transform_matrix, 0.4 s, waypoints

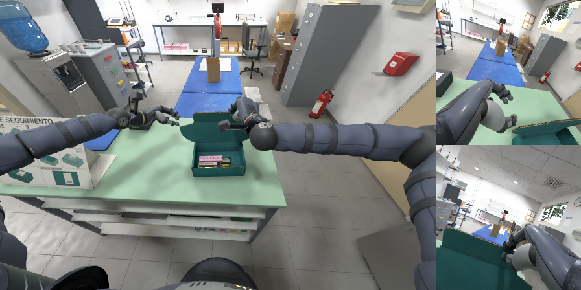R 609 -7 267, 60 34 -72, 77 -1 64, 0, tips 16 40 123, 26 52 126, 8 52 125, -10 40 59, -21 39 53. L 644 236 194, 19 -79 -59, -97 -23 0, 31, tips 15 -24 124, 23 -70 125, 7 -70 125, -9 -40 66, -21 -39 59. Base. Head 5 47. Camera 129 7 599, 68 6 -73, 9 -100 0
right matrix: -0.205 0.770 0.605 0.609 0.941 -0.014 0.338 -0.007 0.268 0.638 -0.722 0.267; gripper: 0.000; thumb: 0.016 0.040 0.123; index: 0.026 0.052 0.126; middle: 0.008 0.052 0.125; ring: -0.010 0.040 0.059; little: -0.021 0.039 0.053
left matrix: 0.134 -0.972 0.191 0.644 -0.572 -0.234 -0.786 0.236 0.809 -0.004 -0.588 0.194; gripper: 0.031; thumb: 0.015 -0.024 0.124; index: 0.023 -0.070 0.125; middle: 0.007 -0.070 0.125; ring: -0.009 -0.040 0.066; little: -0.021 -0.039 0.059
base: 0.000 0.000 0.000
head: 0.088 0.815

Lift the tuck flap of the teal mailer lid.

right matrix: -0.281 0.518 0.808 0.591 0.944 -0.004 0.331 -0.007 0.174 0.855 -0.488 0.242; thumb: 0.019 0.066 0.110; index: 0.019 0.034 0.118; middle: 0.005 0.039 0.117; ring: -0.010 0.041 0.057; little: -0.021 0.040 0.052
left matrix: 0.135 -0.972 0.191 0.645 -0.572 -0.234 -0.786 0.236 0.809 -0.003 -0.588 0.193; index: 0.024 -0.070 0.125; middle: 0.007 -0.070 0.126; ring: -0.010 -0.040 0.066
